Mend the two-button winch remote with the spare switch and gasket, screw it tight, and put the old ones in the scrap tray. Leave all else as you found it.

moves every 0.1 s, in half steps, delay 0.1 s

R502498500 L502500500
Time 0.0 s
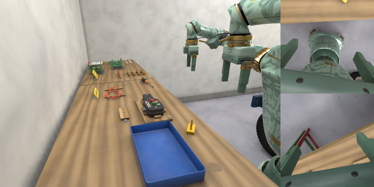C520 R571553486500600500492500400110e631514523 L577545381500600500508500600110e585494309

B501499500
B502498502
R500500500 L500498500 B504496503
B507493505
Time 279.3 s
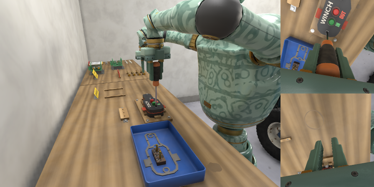C520 R506559503500600500598500520018e543507564 L515546416499600500594501535029e543493348

L502508500500516498500
L502508500502514498500
L502508500502510498500
L502508500502508500500
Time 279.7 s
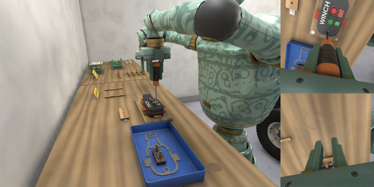C520 R506559503500600500598500520018e543507564 L515546416500600500597501526029e542495348

L502508500500506500500
L502508500500506498500
L502508500500506498500
L502508500502506498500
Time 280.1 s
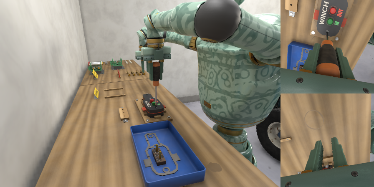C520 R506559503500600500598500520018e543507564 L515546416499600500597501522029e542495348

L502508500502506498500
L502508500500506498500
L502508500500508498500
hold
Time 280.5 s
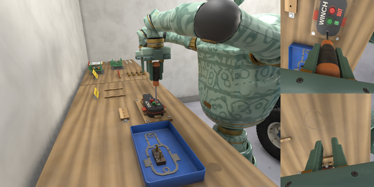C520 R506559503500600500598500520018e543507564 L515546416499600500598501519029e542495348

L502508500502506498500
L502508500500506498500
L504508501500506498500
L504508501500508500500
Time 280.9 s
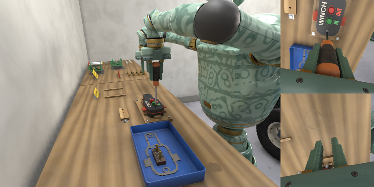C520 R506559503500600500598500520018e543507564 L515546416500600500599501516029e542496348

hold
L502508498502506498500
L502508498500506498500
L502508500500508498500
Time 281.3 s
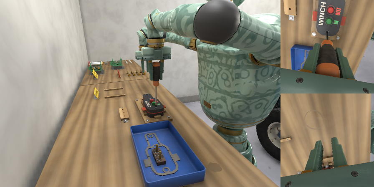C520 R506559503500600500598500520018e543507564 L515546416499600500599501512029e542496348

L502508500500512498500
L502508500500516498500
L502508500500516498500
L502508500500514498500
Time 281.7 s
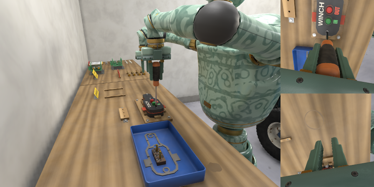C520 R506559503500600500598500520018e543507564 L515546416499600500600501504029e542497348

L502508500500512498500
hold
L502508498500508498500
L502508498500508498500
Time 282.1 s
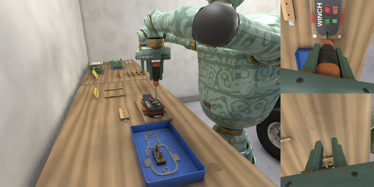C520 R506559503500600500598500520018e543507564 L515546416499600500600501499029e542498348

L502508500500508498500
L502508500500506498500
L502508500500506498500
L502508498500508498500
